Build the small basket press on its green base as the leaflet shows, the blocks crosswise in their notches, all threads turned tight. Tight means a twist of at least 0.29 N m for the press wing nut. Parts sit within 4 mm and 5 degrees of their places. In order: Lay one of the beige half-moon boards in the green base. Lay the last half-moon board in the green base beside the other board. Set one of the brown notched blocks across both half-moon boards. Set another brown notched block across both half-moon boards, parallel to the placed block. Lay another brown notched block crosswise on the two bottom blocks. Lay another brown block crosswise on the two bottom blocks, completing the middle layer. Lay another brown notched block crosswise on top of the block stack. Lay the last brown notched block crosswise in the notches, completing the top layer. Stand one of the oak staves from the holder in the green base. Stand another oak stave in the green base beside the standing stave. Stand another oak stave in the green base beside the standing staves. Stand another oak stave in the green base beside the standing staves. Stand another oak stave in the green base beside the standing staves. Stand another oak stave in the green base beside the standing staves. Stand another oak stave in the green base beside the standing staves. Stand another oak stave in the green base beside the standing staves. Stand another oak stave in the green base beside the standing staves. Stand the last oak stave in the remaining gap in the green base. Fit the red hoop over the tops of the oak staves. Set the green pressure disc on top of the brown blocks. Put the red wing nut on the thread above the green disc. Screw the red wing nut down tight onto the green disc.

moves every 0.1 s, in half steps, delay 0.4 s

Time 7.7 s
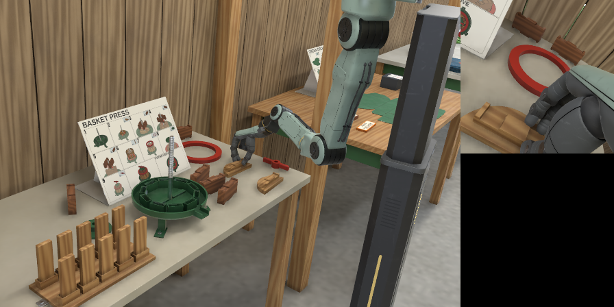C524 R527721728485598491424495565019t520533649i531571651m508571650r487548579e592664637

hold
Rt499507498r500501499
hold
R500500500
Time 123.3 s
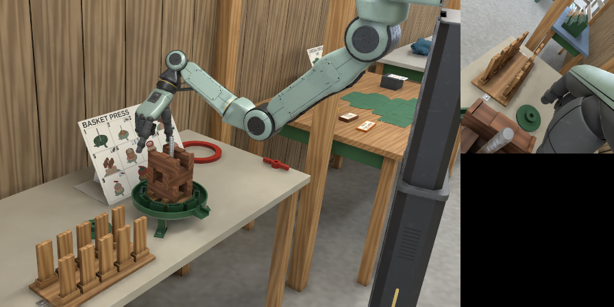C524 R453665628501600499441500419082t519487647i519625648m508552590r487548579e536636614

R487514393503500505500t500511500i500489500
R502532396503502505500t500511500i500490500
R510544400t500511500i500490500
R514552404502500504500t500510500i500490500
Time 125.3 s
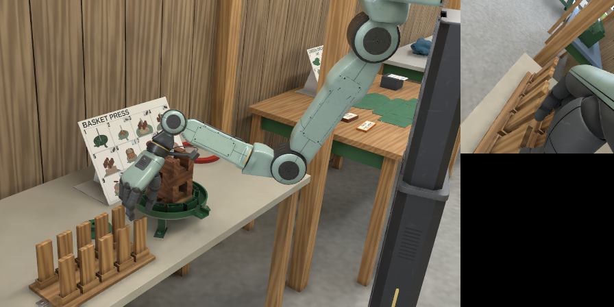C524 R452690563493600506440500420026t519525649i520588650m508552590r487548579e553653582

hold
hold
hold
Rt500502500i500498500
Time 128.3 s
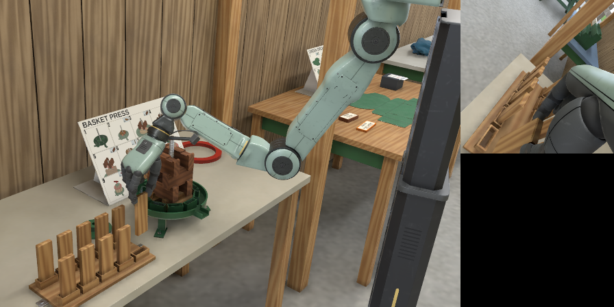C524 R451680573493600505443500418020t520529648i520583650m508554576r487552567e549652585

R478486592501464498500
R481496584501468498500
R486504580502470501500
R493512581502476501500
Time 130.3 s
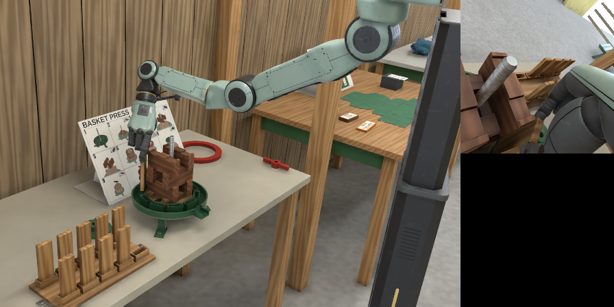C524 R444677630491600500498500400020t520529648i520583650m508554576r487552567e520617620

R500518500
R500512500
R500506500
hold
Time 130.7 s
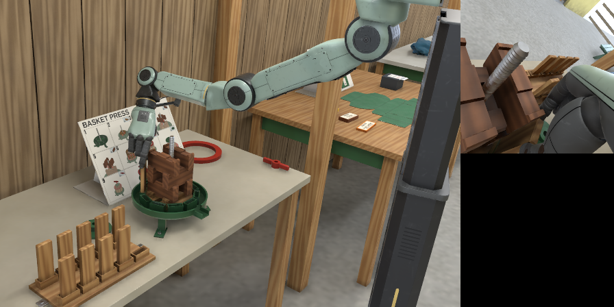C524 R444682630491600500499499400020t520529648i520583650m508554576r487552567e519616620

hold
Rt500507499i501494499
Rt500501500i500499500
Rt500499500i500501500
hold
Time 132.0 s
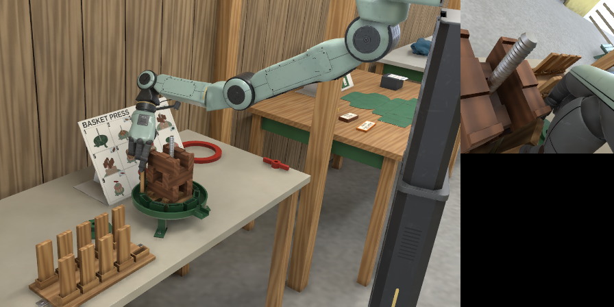C524 R444685630491600500499500400024t520527648i520586650m508554576r487552567e519615620

R485460471498508499500m500499505r500498504
R470474437500518494500i500501500m500500507r500497507
R462494409499528492500t500499500m500500507r500497508
R467516397498536490500i500501500m500500507r500499507
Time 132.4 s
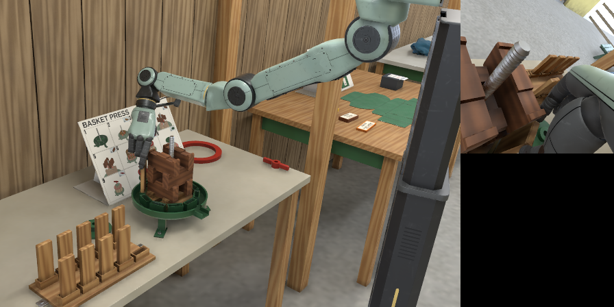C524 R444681630491600500499500400024t520526648i520586650m508554576r487552567e519616620

R478532394496540489500i500501500m500500503r500500505
R487540393496540489500m500500503
R491540394497538492500m500500502
R492538393495536493500
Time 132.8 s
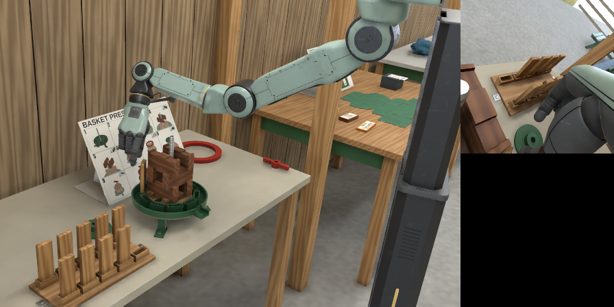C524 R438675617495600500485500401025t520526648i520587650m508554583r487549574e519620613

R494532403497532495500m500500502
R495524427497524497500
R498514456497516497500
R499506483m500500501
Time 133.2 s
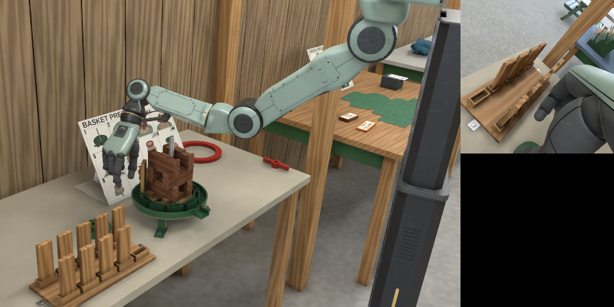C524 R435683594504600499457501410026t520525648i520588650m508553587r487549579e523631600

hold
hold
hold
R500516500499500502500
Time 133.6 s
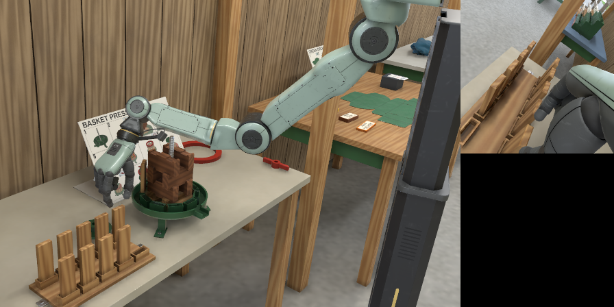C524 R434688577507600496440501420026t520525648i520588650m508553589r487549579e528637591

R500532500
R502536501
R500528503
R500516500
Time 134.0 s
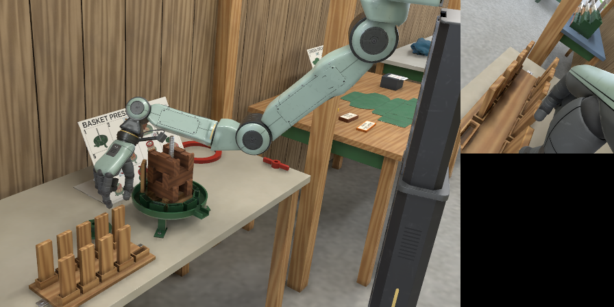C524 R433689576507600495440501420026t520525648i520588650m508553589r487549579e528637591

hold
hold
hold
Rt500503500i500498500
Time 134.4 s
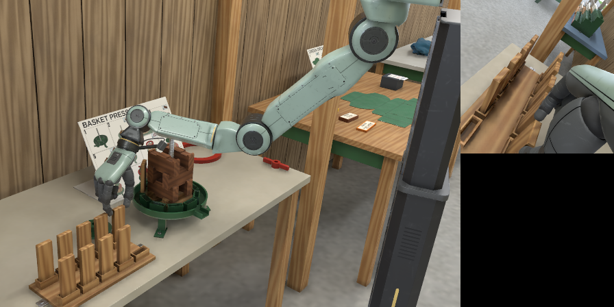C524 R434696577507600495440500420026t520525648i520588650m508553589r487549579e528637591

Rt500504500i500496500
hold
Rt499503500i500496500
Rt500499500i499500500
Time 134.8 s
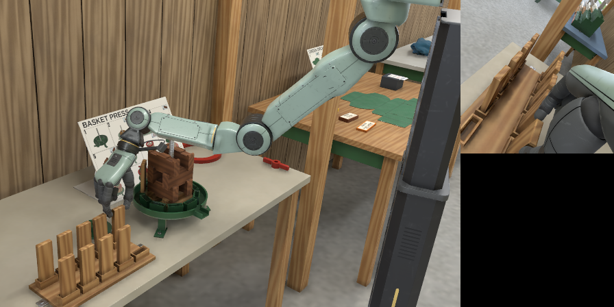C524 R434696576507600495440500420026t520525648i520588650m508553589r487549579e528637591

Rt500504499i500495499m500500499r500500499
Rt501509498i501491498m500499496r500500496
Rt501512498i502488498
Rm500500496r500500496
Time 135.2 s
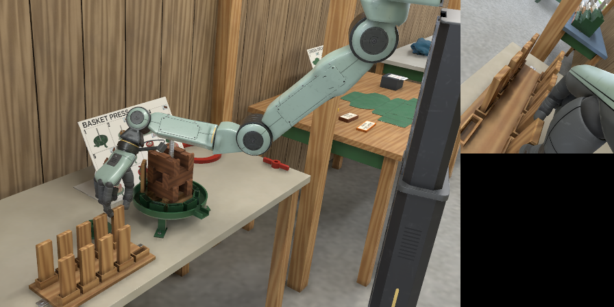C524 R434696576507600495440500420022t520528648i520585650m508553589r487549579e528637591

Rt501512498m500500496r500500497
Ri501489498m500500496r500500497
Rm500500496r500501497
hold
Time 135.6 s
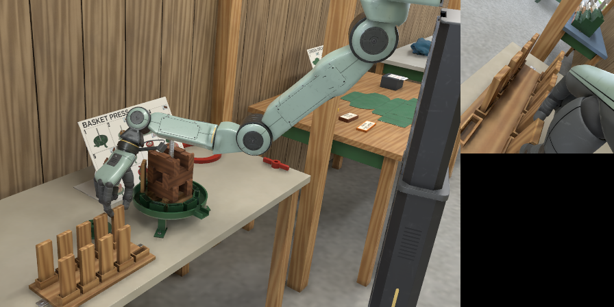C524 R433696576507600495440500420020t520529648i520583650m508552586r487549576e528637591

Rm500500496r500501497
R500494500
R500484500m500501497r500501497
R500472500
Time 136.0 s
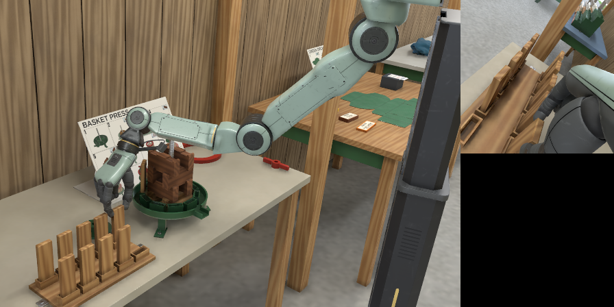C524 R433696576507600495440500420019t520530648i520584650m508552581r487549572e528637591

R500462500
R499458504
R497458513
R490460536
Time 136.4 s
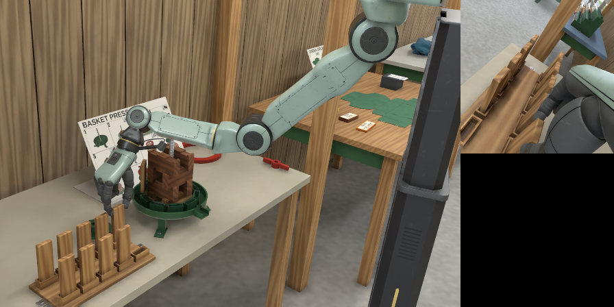C524 R433695576507600495440500420019t520530648i520584650m508553577r487550569e528637591

R478462568
R474464591
R481466602
R488466603
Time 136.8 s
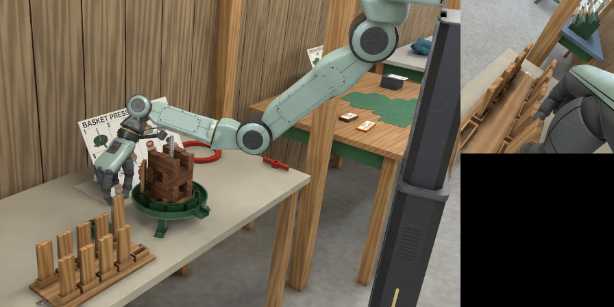C524 R433686578506600495440500420020t520530648i520584650m508553577r487551568e528637592

R493466603
R500472603
R506478606
R516484604
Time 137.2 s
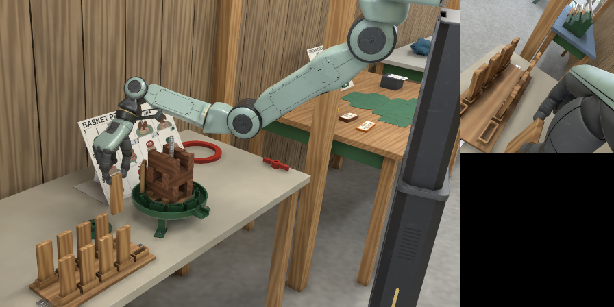C524 R429678596507600495440500420020t520530648i520584650m508553577r487551568e521628601

R530492600
R552502587
R570514569
R572520549
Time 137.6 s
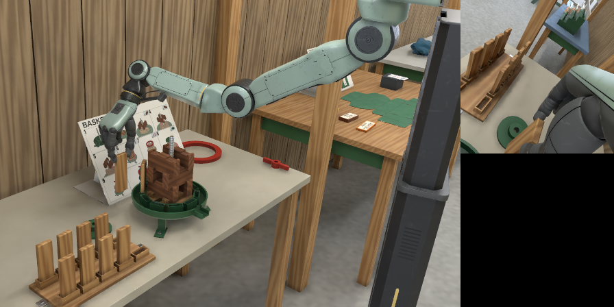C524 R429672619507600494440499420020t520530648i520584650m508553577r487551568e517617614

R559520527
R536514510
R514506502
hold
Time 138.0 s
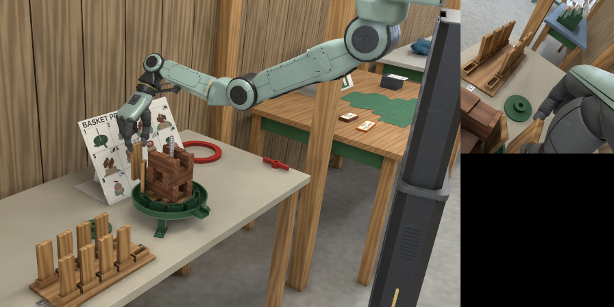C524 R439672639506600494440499420020t520530648i520584650m508553577r487551568e523618624

hold
R500500500
hold
R500500500
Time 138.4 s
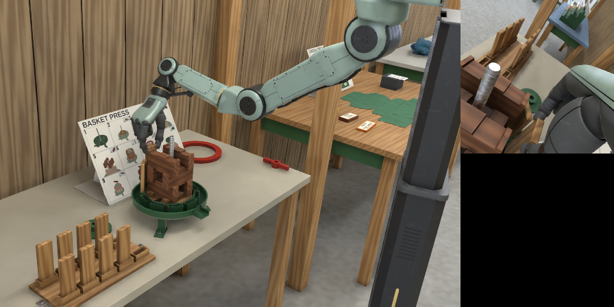C524 R448675643506600495440499420020t520530648i520584650m508553577r487551568e529625624

R500504500
R501510498499500502500
R501514498
R503518500500500503500
R500522500
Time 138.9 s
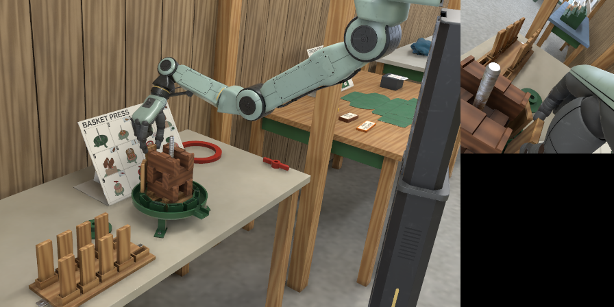C524 R448675643507600495440500420020t520530648i520584650m508553577r487551568e529624624

R500524500
R500524500
R500522500
R500516500
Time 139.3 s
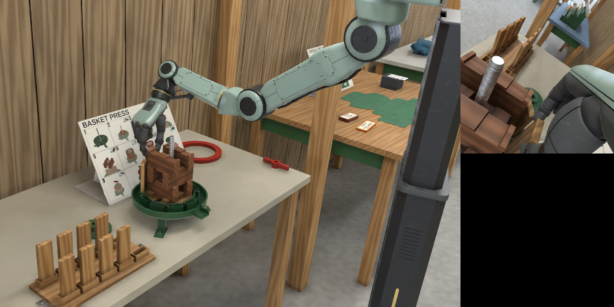C524 R448678643505600494440499420020t520530648i520584650m508553577r487551568e530625624

R501508498
R501506498
hold
hold
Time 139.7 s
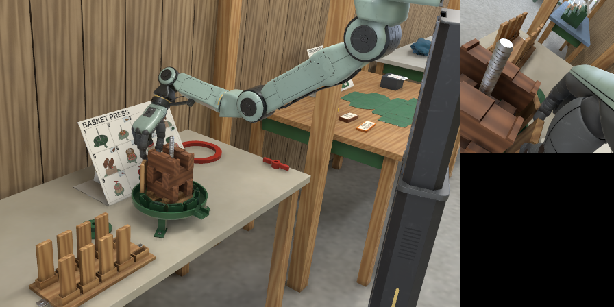C524 R448684643505600494440499420020t520530648i520584650m508553577r487551568e530625624

R500500500
R500500500
hold
hold
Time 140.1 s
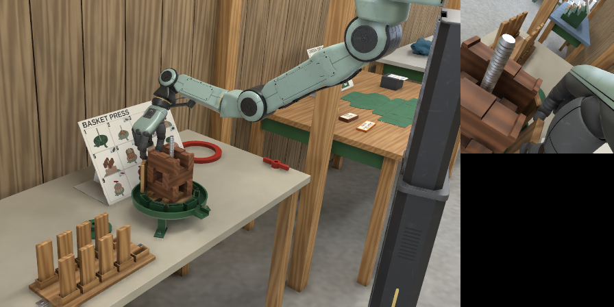C524 R448684643505600494440498420020t520530648i520584650m508553577r487551568e530625624

hold
Rt500506499i501494499
Rt500501500i500499500
Rt500499500i500501500
hold
Rt500499500i500501500
Rt500499500i500502500
Rt500498500i500503500
Ri500503500
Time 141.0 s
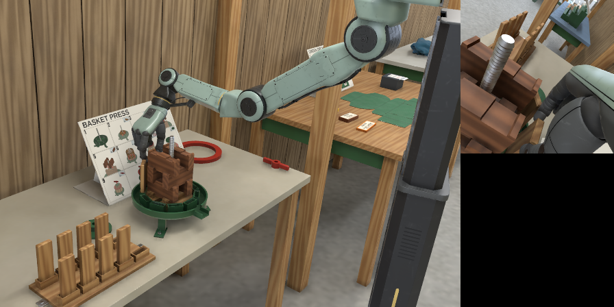C524 R448684643505600494440498420023t520527649i520585650m508553577r487551568e530625624

Ri500504500
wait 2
Ri500503500
R500496497
R500486497
R497472495
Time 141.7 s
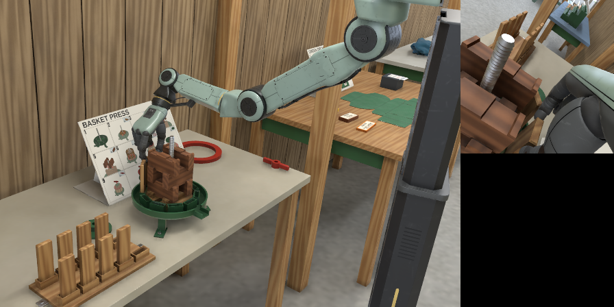C524 R448684643505600494440498420025t520526649i519587650m508553577r487551568e530625624

R491458489
R474458472i500500501
R448468444t500499500i500498500m500499505r500499504
R437480420m500499508r500498507
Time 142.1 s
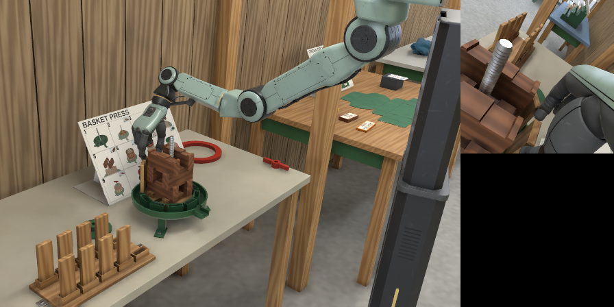C524 R448682643505600494440498420026t520526649i519589650m508553577r487551568e530625624

R447490402m500499509r500497508
R468502390498500499500m500500507r500499507
R490512386m500500503r500500505
R503518386500500500500m500500503
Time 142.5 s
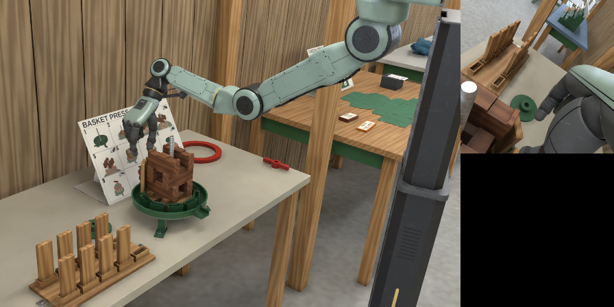C524 R440674634505600494440499420026t520525649i519588650m508552579r487550570e526623621

R510524387
R513526387m500501502
R514528386
R514528386
